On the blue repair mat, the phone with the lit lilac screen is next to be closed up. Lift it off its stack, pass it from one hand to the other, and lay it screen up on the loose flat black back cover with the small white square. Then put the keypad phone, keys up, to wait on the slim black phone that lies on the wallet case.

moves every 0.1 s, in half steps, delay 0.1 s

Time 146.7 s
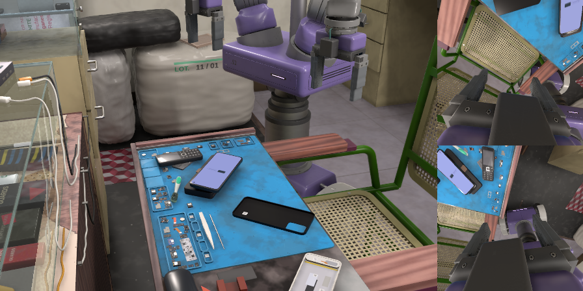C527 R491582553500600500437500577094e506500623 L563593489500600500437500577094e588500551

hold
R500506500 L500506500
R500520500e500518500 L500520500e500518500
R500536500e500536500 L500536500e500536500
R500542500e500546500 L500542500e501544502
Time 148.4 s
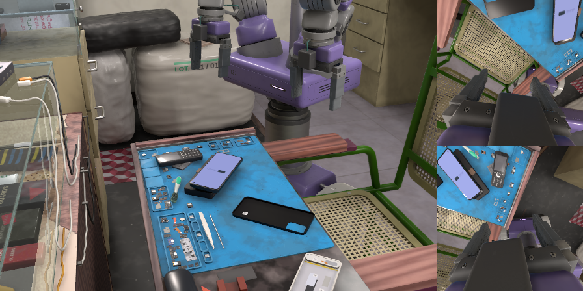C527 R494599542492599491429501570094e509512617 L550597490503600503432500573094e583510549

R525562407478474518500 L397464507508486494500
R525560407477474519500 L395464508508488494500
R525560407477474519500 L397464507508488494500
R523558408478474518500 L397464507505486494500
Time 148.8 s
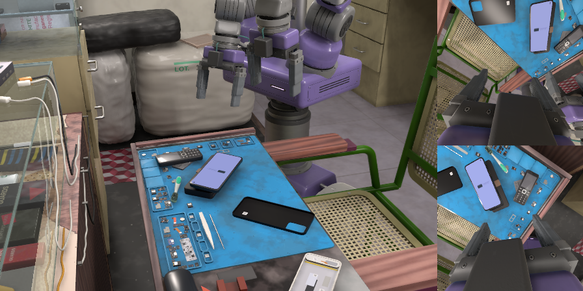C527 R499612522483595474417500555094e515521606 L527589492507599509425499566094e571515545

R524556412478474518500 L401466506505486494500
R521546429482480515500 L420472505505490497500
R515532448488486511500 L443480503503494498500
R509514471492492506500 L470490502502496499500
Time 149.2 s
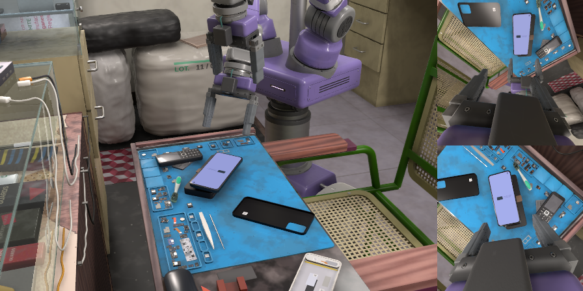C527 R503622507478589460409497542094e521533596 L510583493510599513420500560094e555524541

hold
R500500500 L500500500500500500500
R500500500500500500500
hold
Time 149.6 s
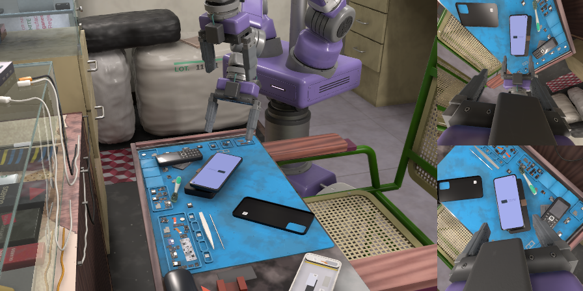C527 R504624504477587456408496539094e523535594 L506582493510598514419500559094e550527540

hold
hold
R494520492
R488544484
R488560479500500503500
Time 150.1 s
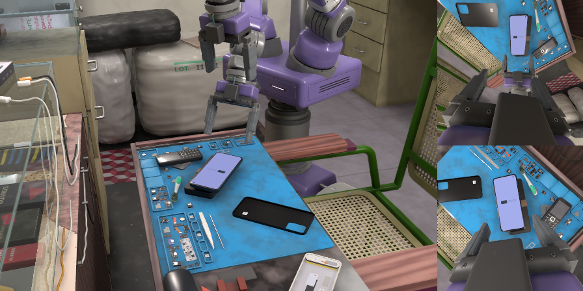C527 R503627503477587456408496539094e522537593 L506582493510599514419500559094e551527540

R491558480
R494546487
R494532495
R498516497
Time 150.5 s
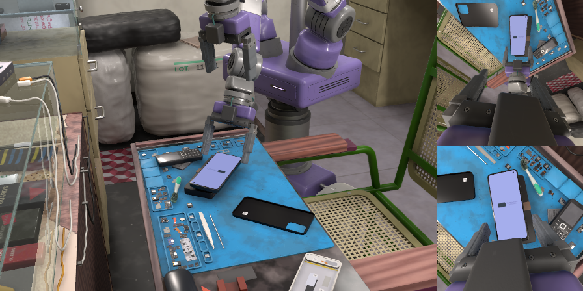C527 R501637499476587456408495539094e522547589 L506582493510598514419500559094e551527540

hold
hold
R501500502500500500460
R500500500500500500460
R500500500500500500460
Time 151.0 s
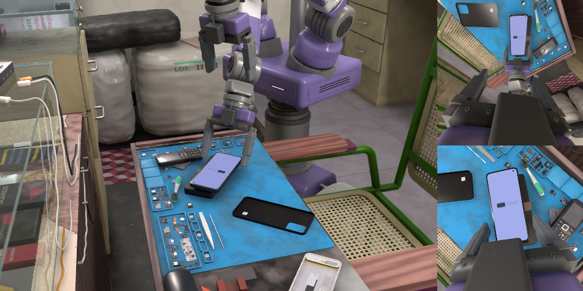C527 R501639499476587456408495539094e522549588 L506582493510598514419500559094e551527540

R500500500500500500468
hold
hold
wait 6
R503472505 L491518511
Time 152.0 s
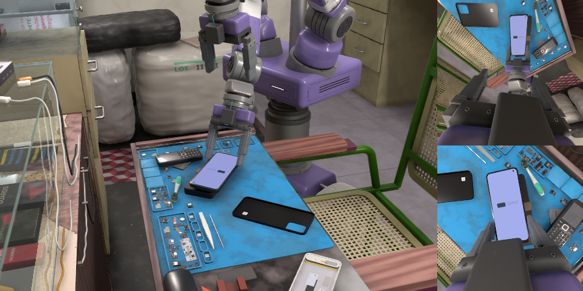C527 R501639499476587456408495539071e522549588 L506582493510598514419500559094e551527540

R504444517499504498500 L480536524
R503434547496510498500 L472552537
R502450582498518497500 L467562543
R503466601498522497500 L464570545
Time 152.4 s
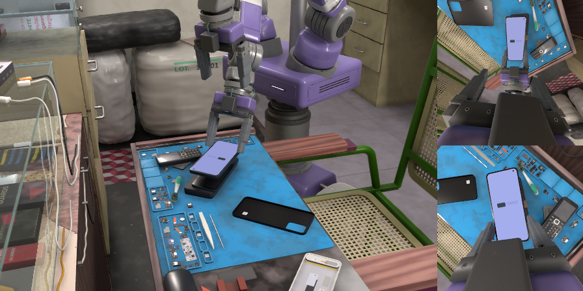C527 R502631504476587456409496542071e523539592 L503588497510598514419500559094e550526542

R501480605498524497500 L462570547
R499490589498522497500 L464568545
R499492564498516497500 L466564541
R499496533499508498500 L471552532
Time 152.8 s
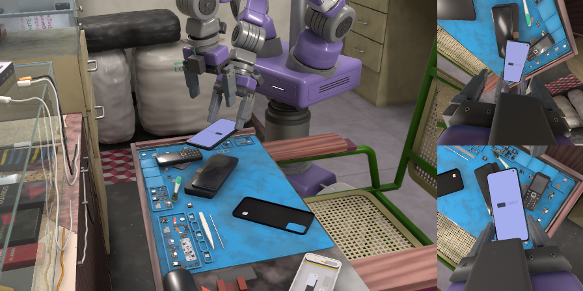C527 R502626524471587459417499556071e532524602 L495603507510598514419500559094e546527543

R500498510 L482536523
L491518511
hold
hold
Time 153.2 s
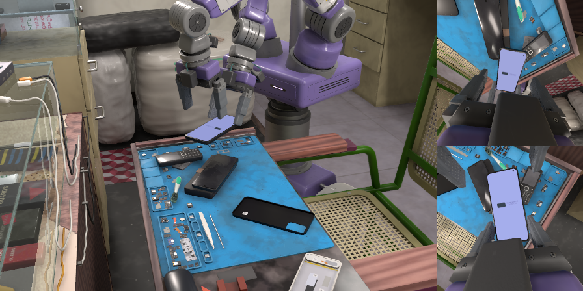C527 R502625528471587460419500559071e534522604 L491612512510598514419500559094e543529543

hold
R500498500
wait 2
L501522502
L503546505
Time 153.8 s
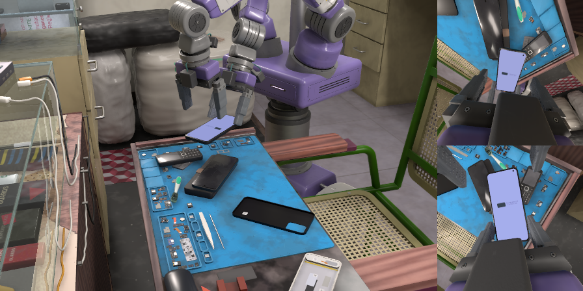C527 R502625528471587460419500559071e534522604 L490611512510598514419500559094e543529543

L505560507
L505558507
L502546503
L501532502
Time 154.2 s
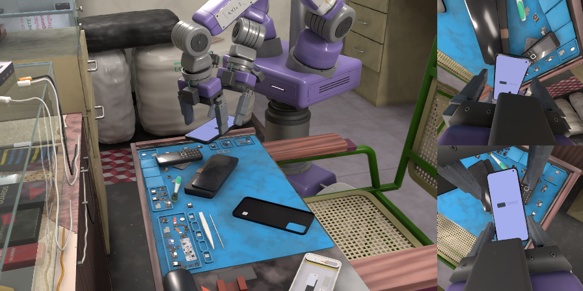C527 R502625528471587460419500559071e534522604 L491624514510598514419500559094e542532542

L500516500
hold
hold
L501498502500500500460
L501498502500500500460
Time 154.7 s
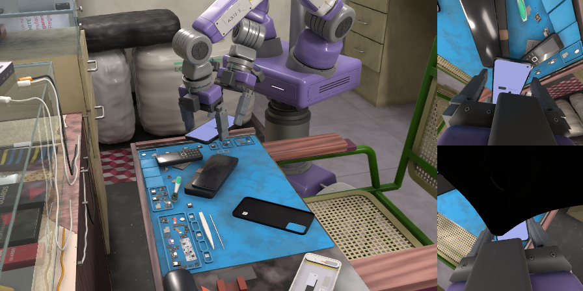C527 R502625528471587460419500559071e534522604 L491627514510598514419500559094e541533541

L500500500500500500460
hold
L500500500500500500472
R500498500498500501500
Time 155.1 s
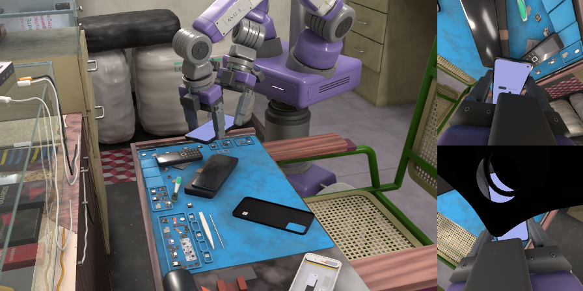C527 R502625528471587460419500559071e534522604 L491627514510598514419500559072e541533541

hold
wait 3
R500500500500500500522
hold
hold
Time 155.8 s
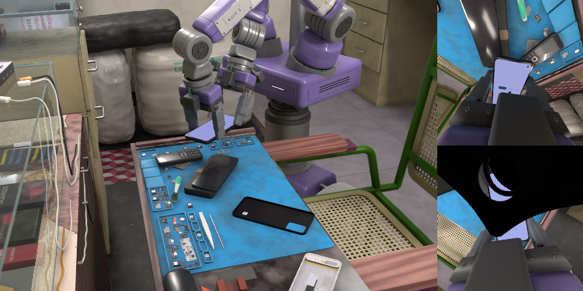C527 R502625528471587460419500559071e534522604 L491627514510599514419500559072e541533541

hold
hold
hold
R508500511 L492494489
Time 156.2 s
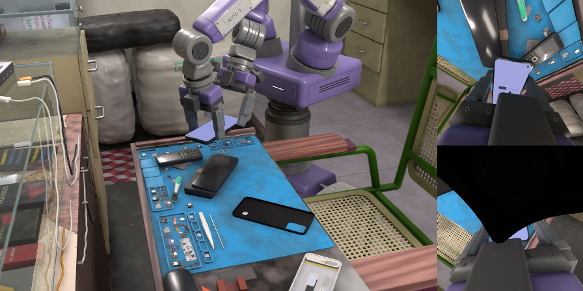C527 R502625528471587460419500559093e534522604 L491627514510599514419500559072e541533541

R525500532 L477488467
R533498553 L477488450502508499500
R528494574 L493492441500522500500
R499488574 L513498442500532500500
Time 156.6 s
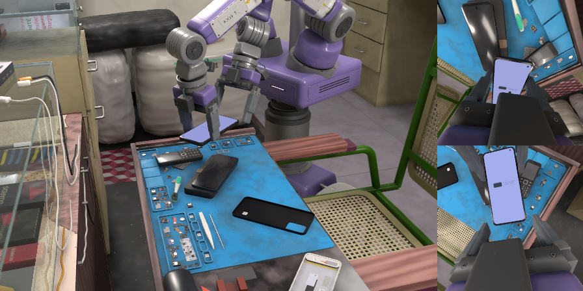C527 R506625534471587459419500559093e539520607 L488625508511598514420500560072e538539540

R455480554 L525502448500534500500
R431480534 L529508455500536500500
R437484522 L532508458500536500500
R462490512 L532506458500536500500
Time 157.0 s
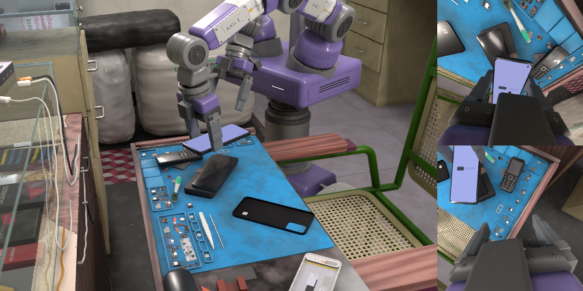C527 R499622546471587459419500559093e536513614 L492626496514598511438500578072e539544536

R483494504 L532506458500536500500
L530508456502536499500
R500500500 L532506458500536497500
L532506458499536498500
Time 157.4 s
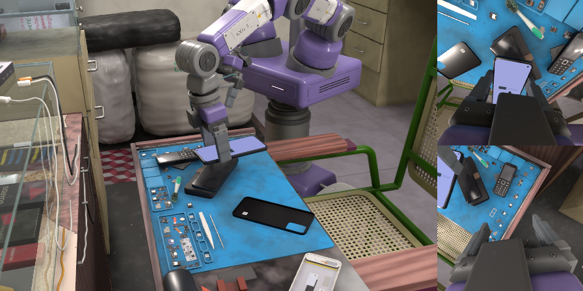C527 R494620548471587460419500559093e532511615 L499628487516598507461500592072e541548533

L530506456500538500500
L532506455500538500500
L530506456500536500500
L532506458500536500500
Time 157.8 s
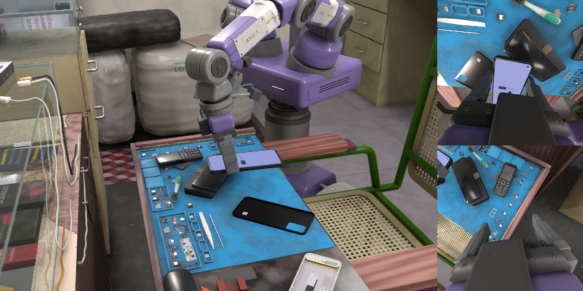C527 R494620548471587460419500559093e532512615 L505629478517598503488500599072e544551530

L530506459500536500500
L530506456500536500500
L530506456499536498500
L529506458499536498500
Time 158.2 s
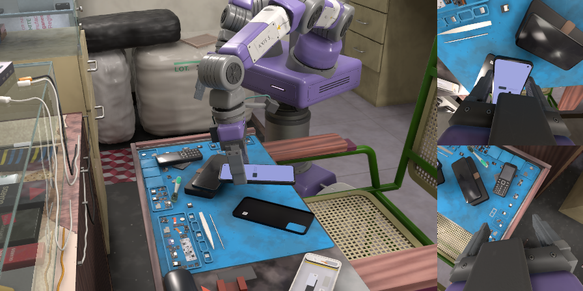C527 R494620548471587460419500559093e532512615 L512631469517599498515500599072e547555527

L530506459500536500500
L525506463500532500500
L521504471499524498500
L510502483499514498500
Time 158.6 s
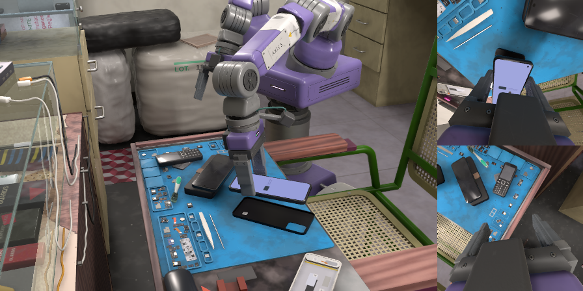C527 R494620548471587460419500559093e532512615 L518633460516599494540500592072e550559525

L505500494
L502498499
L500496500500500500500
hold
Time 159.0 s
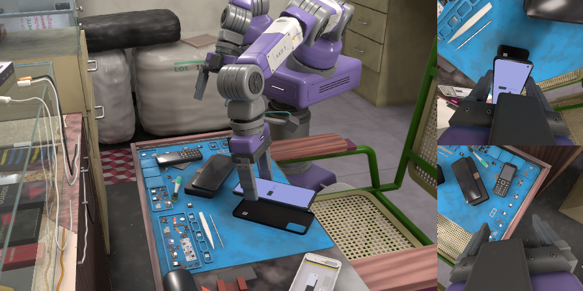C527 R494620548471587460419500559093e532512615 L520633458516598492545500589072e550561524

hold
hold
L498520501
L498540501
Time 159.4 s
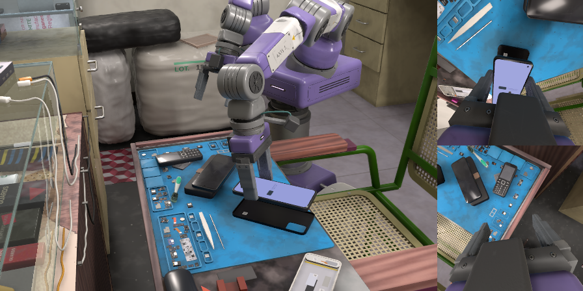C527 R494620548471587460419500559093e532512615 L520633458516598493545500589072e550561524

L500550500
L500544500
L500532500497500500500
L500522500498500501514
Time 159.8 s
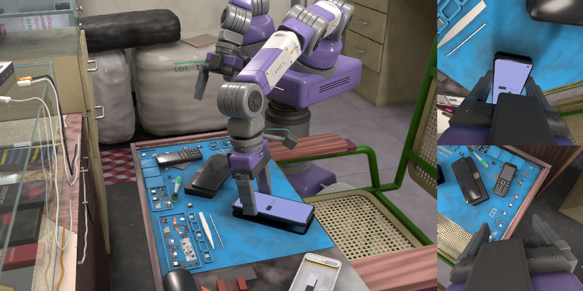C527 R494620548471587460419500559093e532512615 L519643458516598493545499589072e549566524

L500510500
hold
hold
hold
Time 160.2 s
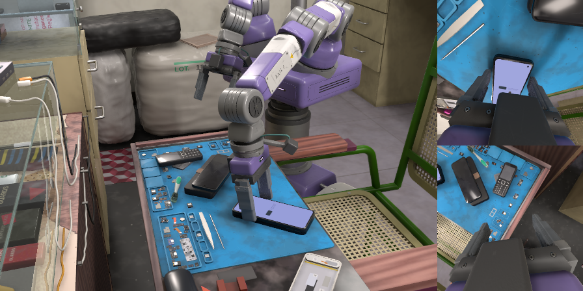C527 R494620548471587460419500559093e532512615 L519645458515599492545500589086e549567524

hold
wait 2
L500472500
L495444506500498500500
L476436532500488503500
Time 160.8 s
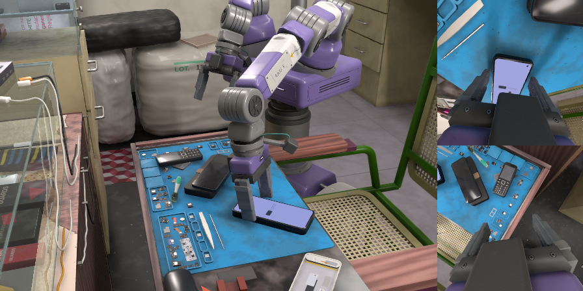C527 R494620548471587460419500559093e532512615 L519644458515598492545500589086e549566524

L456452558501478504500
L439472577500470507500
L432492585501466509484e489452520
L430500588501464509500
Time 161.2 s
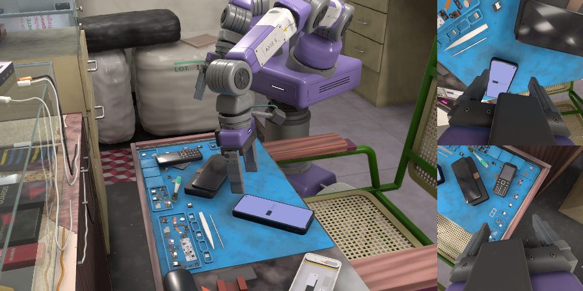C527 R494620548471587460419500559093e532512615 L513634466514599493535501594086e549552527

L429502587501464509500
L429500590501466509500
L430500588501466509500
L429500587501464509500
